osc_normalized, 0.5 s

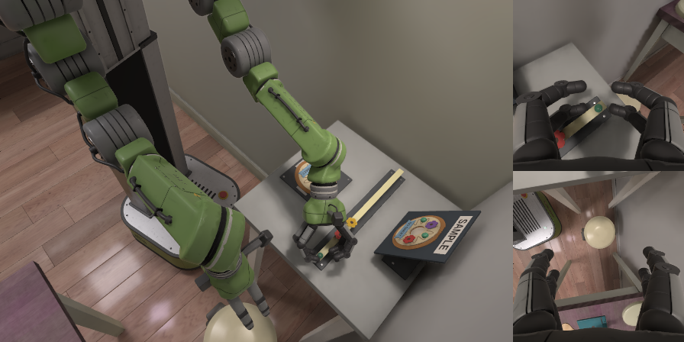R 508 -310 135, 10 5 -99, 93 -37 7, 126, tips 18 -74 147, 18 74 147, -18 74 147, -18 -74 147. L 640 -137 56, 46 -59 -67, -79 -61 0, 31, tips 18 24 130, 18 -23 131, -18 -24 131, -18 23 131. Base. Camera 596 -430 775, -25 48 -84, 85 53 5

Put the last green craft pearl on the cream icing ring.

[0.000, 0.000, 0.000, 0.000, 0.000, 0.000, -1.00, 0.000, 0.000, 0.000, 0.000, 0.000, 0.000, 0.000, 0.000, 0.000, 0.000, 0.000, 0.000, 0.002, -0.007, -0.053, -0.005, 0.005, -0.010, 0.69, 0.000, -0.041, 0.005, 0.000, 0.045, 0.000, 0.000, 0.047, 0.001, 0.000, -0.053, 0.001, 0.000, 0.000, 0.000]
